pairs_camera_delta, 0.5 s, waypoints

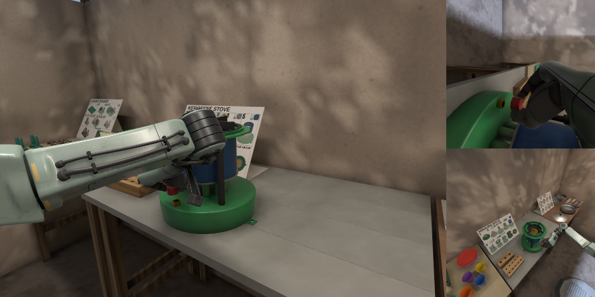R -129 97 632, 13 45 88, -99 -1 15, 12, tips 19 34 148, 21 77 150, 8 53 76, -14 51 67. Base. Camera 357, -3 -97 -25

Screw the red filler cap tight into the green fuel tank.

position x=+8 y=+11 z=-1 rotation rx=-0.8 ry=-0.9 rz=-0.4 grip=-12 thumb thumb_x=+1 thumb_y=+13 thumb_z=-4 index index_x=+2 index_y=-13 index_z=-4 middle middle_x=+0 middle_y=+0 middle_z=+0 ring ring_x=+0 ring_y=+0 ring_z=+0 | base forward=+0 left=+0 turn_left=+0.0
